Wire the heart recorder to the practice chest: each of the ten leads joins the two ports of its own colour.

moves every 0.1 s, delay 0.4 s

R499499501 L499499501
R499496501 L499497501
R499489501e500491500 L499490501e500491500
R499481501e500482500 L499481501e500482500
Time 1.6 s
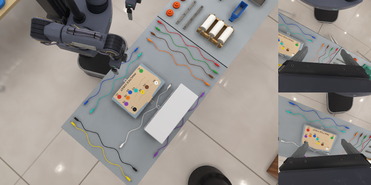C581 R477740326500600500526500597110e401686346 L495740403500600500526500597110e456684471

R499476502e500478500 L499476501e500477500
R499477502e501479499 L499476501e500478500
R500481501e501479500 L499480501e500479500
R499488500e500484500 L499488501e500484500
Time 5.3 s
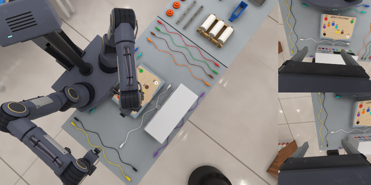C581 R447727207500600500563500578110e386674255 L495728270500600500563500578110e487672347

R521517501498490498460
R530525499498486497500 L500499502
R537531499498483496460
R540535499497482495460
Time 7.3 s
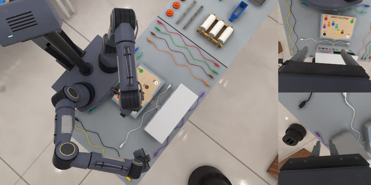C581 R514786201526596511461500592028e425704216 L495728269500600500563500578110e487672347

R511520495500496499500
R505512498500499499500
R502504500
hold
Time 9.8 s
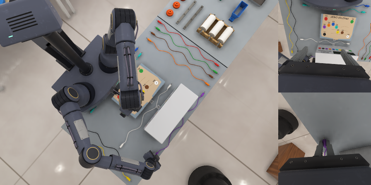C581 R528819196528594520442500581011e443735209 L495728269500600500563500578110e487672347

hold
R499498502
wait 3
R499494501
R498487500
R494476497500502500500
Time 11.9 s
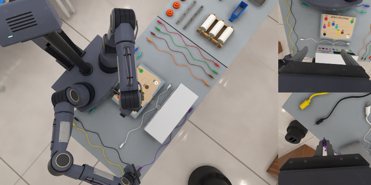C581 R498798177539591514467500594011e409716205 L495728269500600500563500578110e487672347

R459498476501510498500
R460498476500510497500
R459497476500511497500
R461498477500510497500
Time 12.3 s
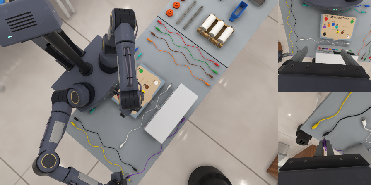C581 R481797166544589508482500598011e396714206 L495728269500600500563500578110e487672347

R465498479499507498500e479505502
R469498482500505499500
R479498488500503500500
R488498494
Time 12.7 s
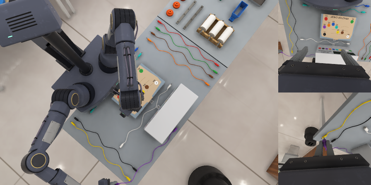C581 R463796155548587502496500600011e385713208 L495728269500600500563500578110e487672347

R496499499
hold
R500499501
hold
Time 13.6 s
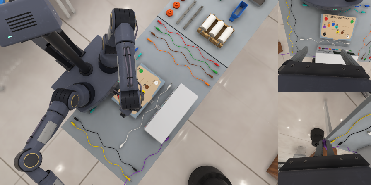C581 R452796148550587499503500600011e380715208 L495728269500600500563500578110e487672347

B453520501
B447522501
R500499501500500499500 B443524500
B440525500
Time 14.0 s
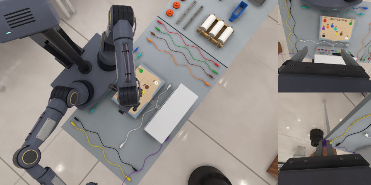C581 R449796153550587499503500600011e377714214 L492728275500600501563500578110e484672354

B439526500
B440526501
B446523500
B452520500
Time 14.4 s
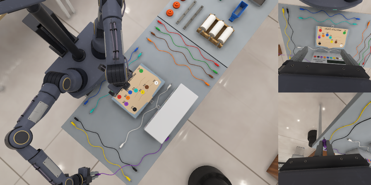C581 R438796175550587499503500600011e366715235 L480727296500600500563500578110e472672374

B461517500
B471513501
B482508500
B492503500
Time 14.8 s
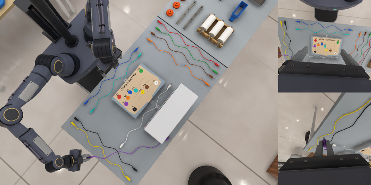C581 R424795201550586498503500600011e351715263 L467727323500600500562500578110e457672402

hold
hold
hold
R499498503
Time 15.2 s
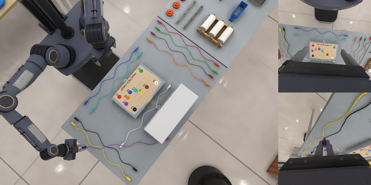C581 R418795212550586499503500600011e346715271 L461727333500600500562500578110e453672411

hold
hold
hold
hold
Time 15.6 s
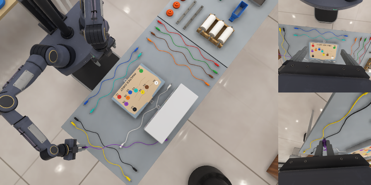C581 R418796211550586499503500600011e346715271 L461728332500600501562500578110e453672411

hold
R497500504500503501500
R494503507500506501500
R490506511500511503500
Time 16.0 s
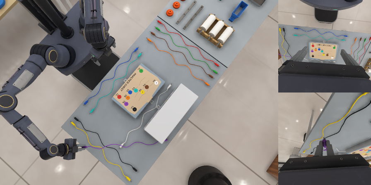C581 R418796211550586499503500600011e346715271 L461728333500600500562500578110e453672411

R487509514500514504500
R485511516501517505500
R483512517501518505500
R483512516501518505500
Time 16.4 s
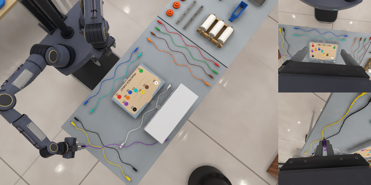C581 R417797213549587496509500600011e346713272 L461728333500600500562500578110e453672411

R483514516502519504500
R485516516502519504500
R486517515502517505500
R489519511502514504500
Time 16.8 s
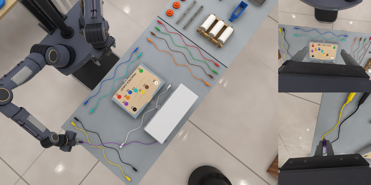C581 R409803220539591485536500593011e347703279 L461728333500600501562500578110e453672411

R493520508502510502500
R496517505501506501500
R498511502
R499507502
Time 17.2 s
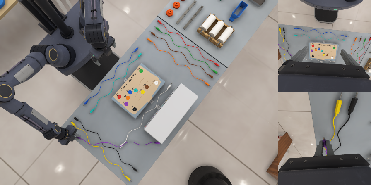C581 R404811225529593479558500581011e353699280 L461728333500600500562500578110e453672411

R500506502
R501504501
R501502501500500500511
hold
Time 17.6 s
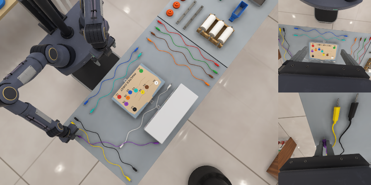C581 R402817226527594478562500578011e355701278 L461728333500600500562500578110e453672411

hold
hold
hold
hold
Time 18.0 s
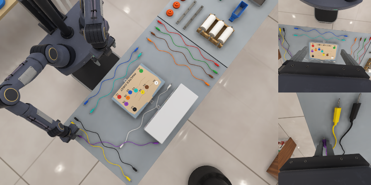C581 R403818226527594478562500578011e356702277 L461728333500600500562500578110e453672411

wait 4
R499498501
R499492501501500502500
R500487501503499504500
R501486501506497509500
R500489502509496513500
R500492502511496515500
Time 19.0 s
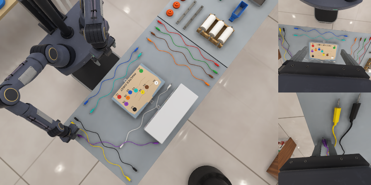C581 R402818226527594479562500578022e356701278 L461728333500600500562500578110e453672411

R499494501511496516500
R499495501510496516500
R499495502510496516500
R499494502510496516500
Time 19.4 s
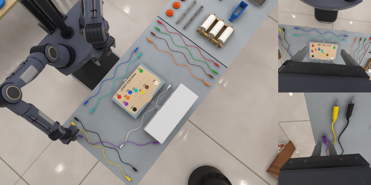C581 R403813226517598487560500580022e361700278 L461728333500600500562500578110e453672411

R499494501510496516500
R500495501509496516500
R500495501509496516500
R500494501509495517500
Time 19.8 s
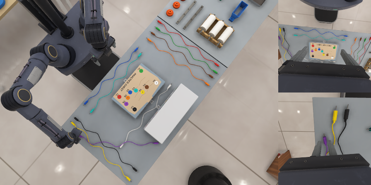C581 R402811226491599505554500584022e373705274 L461728333500600500562500578110e453672411

R499494501509495517500
R499495501508496517500
R499495501508496517500
R500495501507496514500
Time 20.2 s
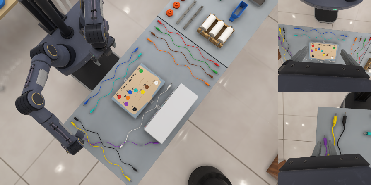C581 R403809226471594516549500587022e381712271 L461728333500600500562500578110e453672411

R500496502505497511500
R500497502502498506500
R500498501501500503500
hold
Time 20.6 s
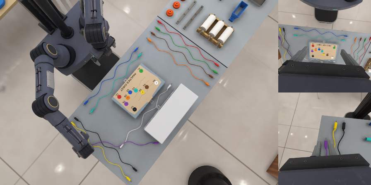C581 R402807226446580526543500590022e396725268 L461728333500600500562500578110e453672411

R499499501500500500500
hold
hold
R500508502500503500500
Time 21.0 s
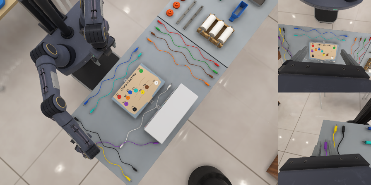C581 R403806226439574528541500591022e399729268 L461728333500600500562500578110e453672411

R500517503500506500500
R499523503500507499500
R500523503500506499500
R500517503
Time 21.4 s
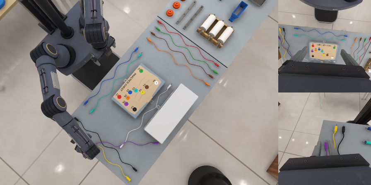C581 R402807226439574528541500591022e398730268 L461728333500600500562500578110e453672411

R500510502
R500503501
hold
R500500501499500500478
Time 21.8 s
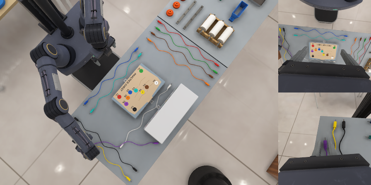C581 R402816227442574533549499587022e399737266 L461728332500600500562500578110e453672411

hold
R500500501500500500500
hold
hold
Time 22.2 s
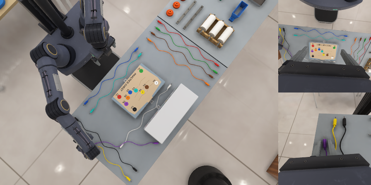C581 R402818227442575533550500587022e399738266 L461728333500600500562500578110e453672411

hold
hold
hold
hold
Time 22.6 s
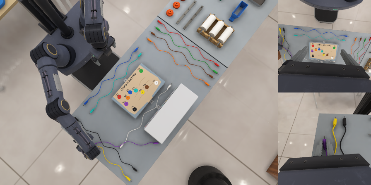C581 R403818226442574533550500587011e399739266 L461728333500600500562500578110e453672411

hold
R500494503 L502504504507503502460
R500486504499500499500 L505511507514507504460
R500473507498501496500e486469502 L511522511518512507460
R500462512497502494500 L516530516519517510460
R501454518494503491500 L519537520518521512460
R503453523493503488500 L521540520516523512460
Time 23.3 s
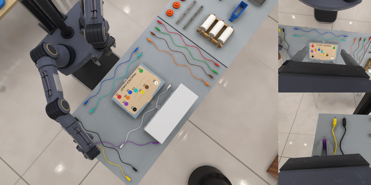C581 R402817227442574533550500587011e399738266 L461728333499600504564498577110e453672409

R503451525492504487500 L522541520514524512462
R502452526492504487500 L521541519511524511500
R502452526492504487500 L521541519509524509500
R502452527492503486500 L522541520507524508500
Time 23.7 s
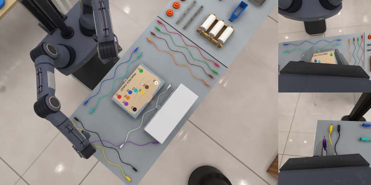C581 R403804231449581530552500586011e392720269 L467740338490595531580489558060e459677397

R503453527492503487500 L521540519506524507500
R503452527492504487500 L522540519505525505500
R505453527492504487500 L522541519504525503500
R507455527491503487500 L522540519503525502500
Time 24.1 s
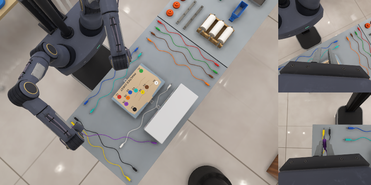C581 R404781242470593520556500583011e374691287 L478760347491585553598497521022e468685388

R514461528491503488500 L522539518503525500500
R523468530490504488500 L522540518503525498500
R534484527490504487500 L522541518503525496500
R542500523490503487500 L521539517503524496500
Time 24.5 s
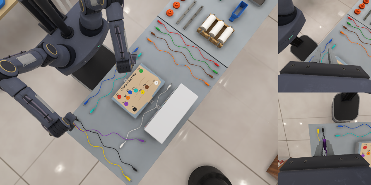C581 R406764252487599511560500580011e363680301 L486775353503580559599503490022e472688386

R546513518490503487500 L519535515503519496500
R548522515489503487500 L516530514501514496500
R546527512489504487500 L511520509
R546529511488504487500 L506512506499503499500
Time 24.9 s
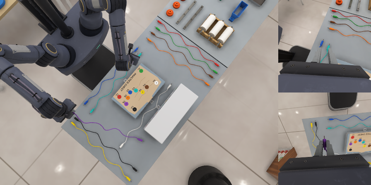C581 R415752263505600496564500577011e354674315 L496793361527577558589503455022e475692382

R546528510488504488500 L502505503
R546529511489503488500 L500501502
R545529511489503488500
R543528510488503488500e547508489
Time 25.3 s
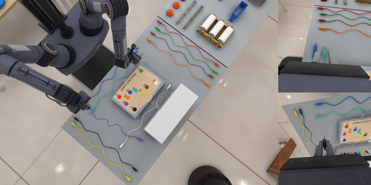C581 R437761270524595478569500573011e359675312 L503806366542574552578500437022e477697378

R541527510488503489500e552510492
R541528510489503489500e557515493
R538529508490503490500e557521491
R537533508491502491500
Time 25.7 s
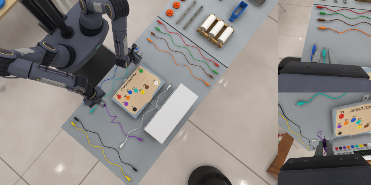C581 R456773274537585462572500569011e375677306 L503807366542574552577500437022e477697378

R529534506493501494500
R519533503496501497500
R509526501
R503517500499500499500
